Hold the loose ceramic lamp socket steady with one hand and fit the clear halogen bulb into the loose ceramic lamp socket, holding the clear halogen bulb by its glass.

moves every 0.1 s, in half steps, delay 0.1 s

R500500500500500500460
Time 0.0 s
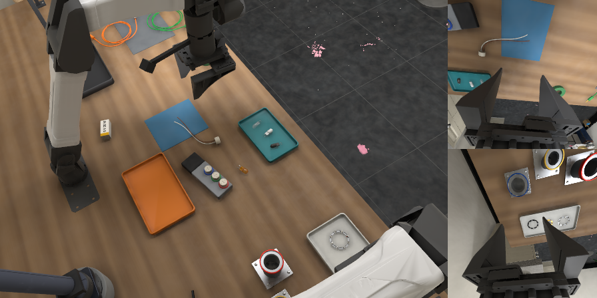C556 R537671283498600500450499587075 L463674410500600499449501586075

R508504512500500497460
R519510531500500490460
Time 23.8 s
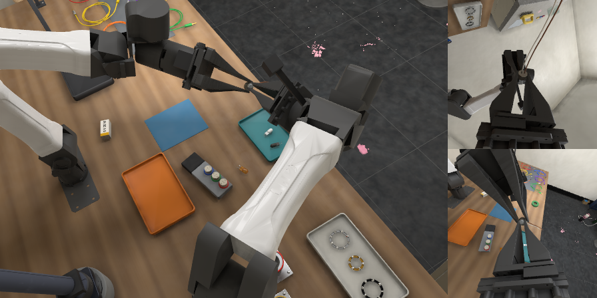C556 R500635374442539571559460570008 L498634374592513464537445575016

hold
hold
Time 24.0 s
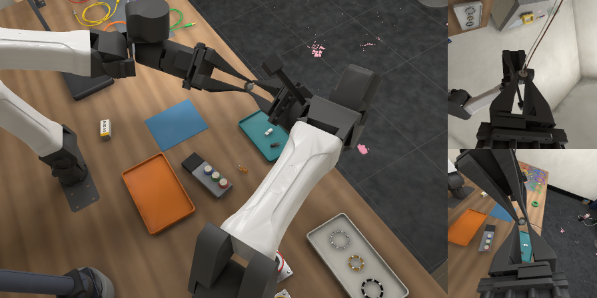C556 R500635374442539571559460570018 L498634374592513464537445575016

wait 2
R507482485 L499494502
R515472469504500501500 L497494503498498499500
R528456448506504499500 L487484513496494502500
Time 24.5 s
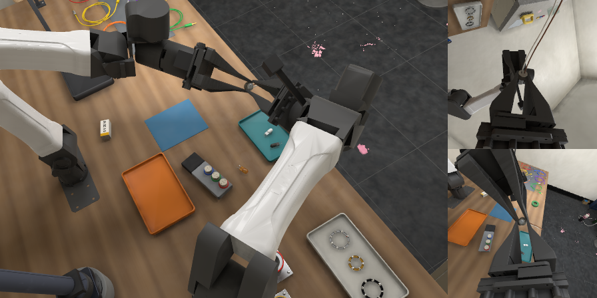C556 R500635374442539571559460570018 L498634374592513464537445575016

R540442429507506501500 L477482522490486510500
R541430419510506500500 L469506537475476531500
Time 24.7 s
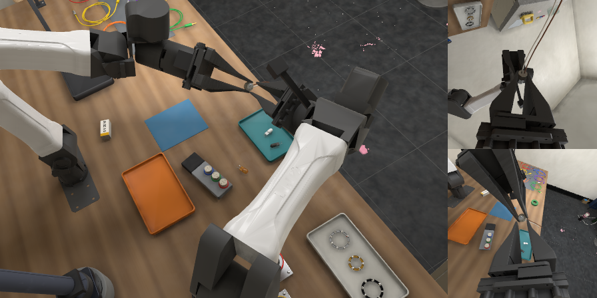C556 R503635372443539572560461569018 L498634374592513464537446575016

R535424420510504500500 L467534546462464552500
R520432428510502500500 L465552549454454568500
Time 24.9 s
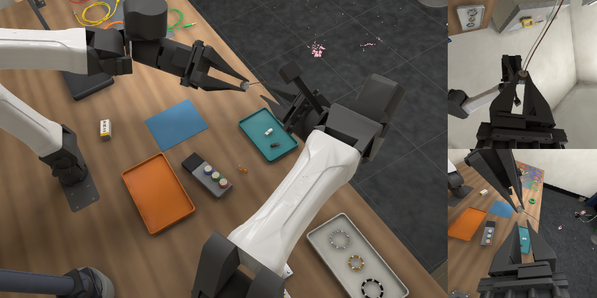C556 R507631367445538575563460567018 L496634376593517467537451579016

R509446442 L457570542448448579500
R501458454506498502500 L450590532447444589500
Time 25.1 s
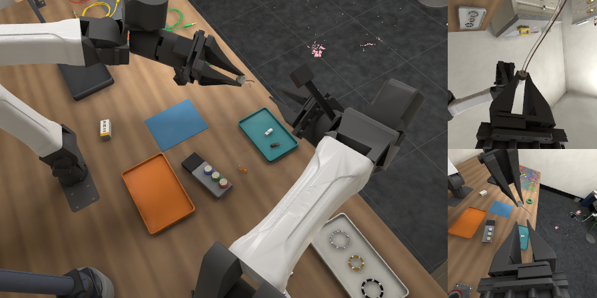C556 R510628362447537576564458565018 L495635380593525474534463586016

R495464465 L441606524448440594500
L432610522452436595500
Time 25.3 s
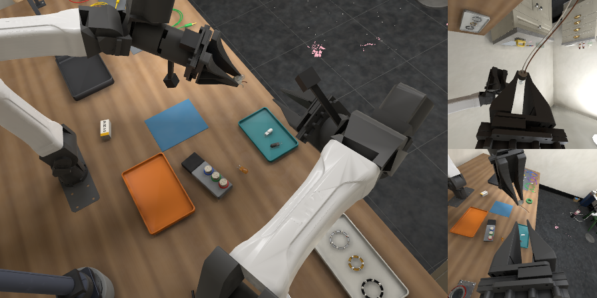C556 R511627360447537576564459565018 L493639382590538480529479593016

L425608521458432595500
L421608523464430594500
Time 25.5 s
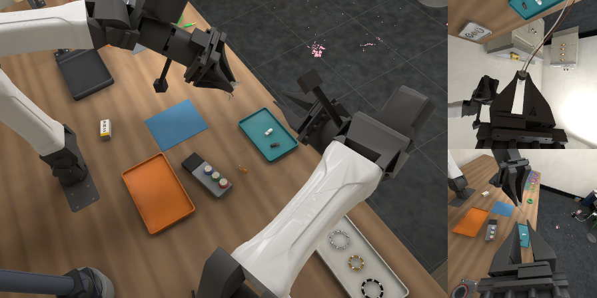C556 R511627359446537576564460565018 L490645383583553486520494598016

L421612523469428594500
L427628525478428593500
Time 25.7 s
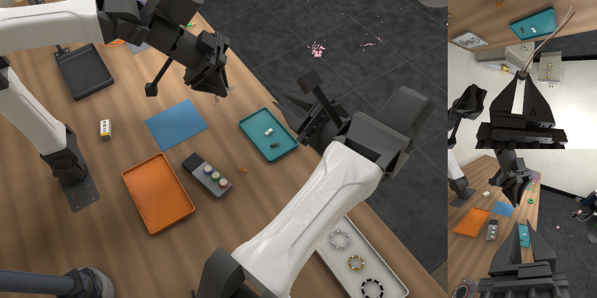C556 R511627359446537576564460565018 L486652385573568493505505600016

L434644526483432590500
L447662529491440580500
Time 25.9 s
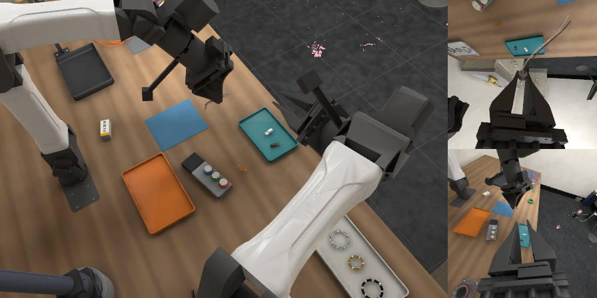C556 R511627359446537576564461566018 L483660387558581498488511599016

L460668532495450566500
L477652531500462547500
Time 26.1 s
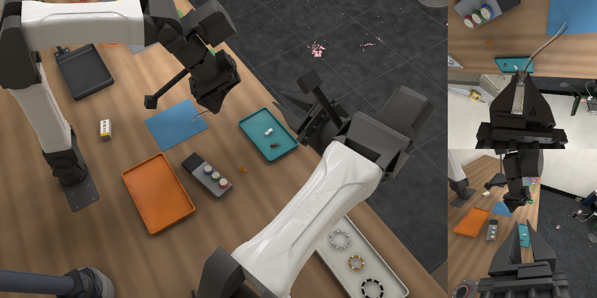C556 R511627359446537576564461566018 L479673389541591502473510596016

L491630526501474530500
L501608521503486518500
